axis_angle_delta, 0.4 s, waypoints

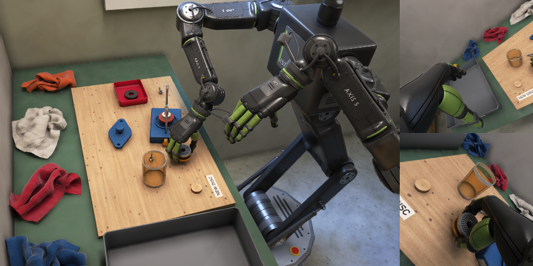R 461 41 43, 2 1 -100, 95 31 2, 48, tips 15 15 125, 24 78 125, 6 78 125, -10 40 64, -21 39 58. L 400 303 371, 0 0 -100, -100 0 0, 96, tips 15 12 123, 21 -106 124, 4 -106 125, -13 -107 122, -28 -104 102. Base. Camera 778 849 926, -31 -67 -67, -94 34 9

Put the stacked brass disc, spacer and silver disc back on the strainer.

right position: 0.0 -0.1 1.6; gripper: 3.2; thumb: 0.1 1.8 -0.3; index: -0.1 -1.0 -0.1; middle: 0.0 -1.0 -0.2; ring: 0.0 0.0 -0.4; little: 0.1 0.0 -0.3
left position: 0.0 0.0 0.0; rotation: 0.97 0.24 0.07 0.1
base: 0.0 0.0 0.0
